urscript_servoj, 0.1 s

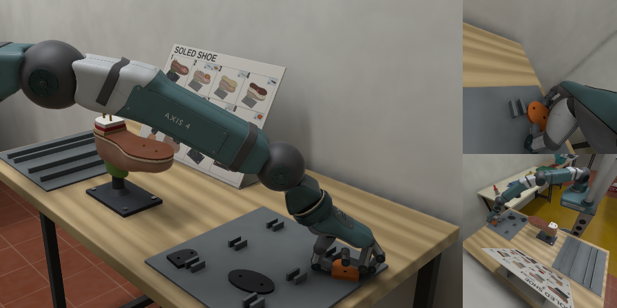R joints -44 82 36 24 8, 613 561 782, -5 7 -100, 79 61 0, 25, tips 17 19 106, 17 75 107, 6 44 66. Torso joints 634. Base. Camera 1028 -102 1306, -67 64 -37, 69 72 0
servoj([-0.7674, 1.4392, 0.6322, 0.4173, 0.1427])
rq_move(187)
set_thumb([0.017, 0.019, 0.106])
set_index([0.017, 0.075, 0.107])
set_middle([0.006, 0.044, 0.066])
set_torso([0.634])
set_base([0.000, 0.000, 0.0000])

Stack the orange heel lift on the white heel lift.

servoj([-0.7724, 1.4671, 0.5707, 0.4571, -0.0178])
rq_move(226)
set_thumb([0.016, 0.022, 0.106])
set_index([0.017, 0.072, 0.106])
